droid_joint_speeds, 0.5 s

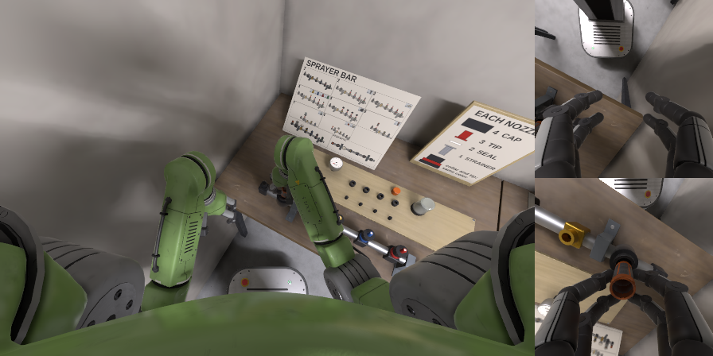R joints -25 -24 48 91 124 138 60, 410 -59 122, 13 1 -99, -2 100 1, 22, tips 18 -19 147, 18 19 146, -18 12 145, -18 -12 145. L joints -13 -53 65 106 104 165 28, 296 150 168, 0 1 -100, -1 100 1, 60, tips 18 38 147, 18 -38 147, -18 -38 147, -18 38 147. Torso joints 829. Base. Head 0 63. Camera 93 0 805, 45 0 -89, 0 -100 0

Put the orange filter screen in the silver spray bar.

[0.01, 0.02, 0.01, -0.06, -0.01, 0.05, -0.04, 0.94, 0.000, 0.000, 0.000, 0.000, 0.000, 0.000, 0.000, 0.000, 0.000, 0.000, 0.000, 0.000, 0.00, 0.00, 0.00, 0.01, 0.00, 0.00, 0.00, 0.53, 0.000, 0.000, 0.000, 0.000, 0.000, 0.000, 0.000, 0.000, 0.000, 0.000, 0.000, 0.000, 0.000, 0.000, 0.000, 0.000, 0.00, 0.00]
